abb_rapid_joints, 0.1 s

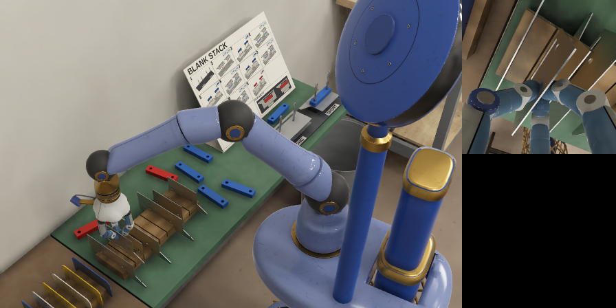R joints -27 38 8 77 -5 65 135, 520 288 115, 0 0 -100, -16 -99 0, 0, tips 0 -7 146, 5 4 146, -5 4 146. Torso joints 516. Base. Camera -226 1026 1379, 34 -63 -70, -88 -47 -1
MoveAbsJ [-27.1,37.9,7.9,77.3,-5.4,65.2,134.7], vmax, fine, tool0;
g_MoveTo 0.0;
Set_thumb [0.0,-6.8,146.1];
Set_index [5.2,4.2,145.7];
Set_middle [-4.6,4.2,145.9];
Set_torso [515.8];
Set_base [0.0,0.0,0.0];

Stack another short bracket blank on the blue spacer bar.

MoveAbsJ [-27.3,36.3,7.8,74.2,-4.9,70.1,134.3], vmax, fine, tool0;
g_MoveTo 38.6;
Set_thumb [0.0,20.8,126.4];
Set_index [-25.5,-15.2,114.5];
Set_middle [27.6,-15.6,113.7];
Set_base [0.0,0.1,0.0];
